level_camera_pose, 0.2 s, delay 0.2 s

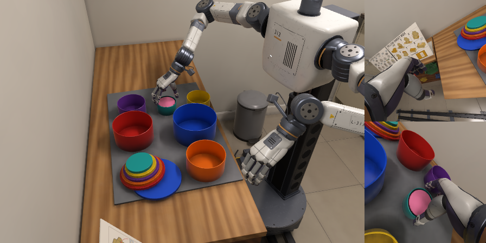R -86 855 1188, -1 100 -2, -89 -2 -46, 96, tips 15 -10 124, 24 103 125, 6 103 125, -10 42 63, -22 40 57. L 212 663 569, 0 100 0, 89 0 47, 62, tips 15 -8 124, 21 -85 126, 4 -85 125, -12 -87 121, -27 -88 109. Base. Camera 935, -1 64 77, 100 1 0
R479714547499600498411498454096t500500500i500500500m500500500r500500500l500500500 L553666392500600500589500547062t500500500i500500500m500500500r500500500l500500500 B500500500

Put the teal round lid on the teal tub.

R479711547498600498411498454095t500500499r500499502l501500502
